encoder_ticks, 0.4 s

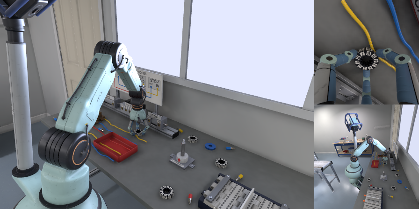R joints -20 35 96 -5 41 -86, 475 180 15, 0 -1 -100, -34 94 -1, 48, tips 0 -32 146, 28 16 147, -29 16 146. Torso joints 262. Base. Camera -276 -576 655, 71 58 -40, 64 -77 2
1819,2445,3144,1991,2516,1066,48,0,-32,146,28,16,147,-29,16,146,262,0,0,2048

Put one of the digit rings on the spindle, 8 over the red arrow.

1817,2409,3141,1995,2555,1063,33,0,-16,141,6,4,137,-7,5,137,262,0,0,2048
